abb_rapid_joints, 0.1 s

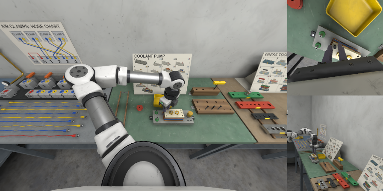R joints -44 104 90 131 79 81 -126, 575 -137 81, 0 0 -100, 64 -77 0, 19. Torso joints 637. Base. Head 0 49. Camera 248 0 576, 66 0 -75, 0 -100 0
MoveAbsJ [-43.6,103.7,89.9,130.6,79.2,81.3,-126.2], vmax, fine, tool0;
g_MoveTo 19.2;
Set_torso [637.2];
Set_base [0.0,0.0,0.0];
Set_head [0.0,48.7];

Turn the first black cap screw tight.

MoveAbsJ [-43.6,105.0,90.5,130.6,78.6,80.0,-140.2], vmax, fine, tool0;
g_MoveTo 0.3;
Set_base [0.0,-0.2,0.0];
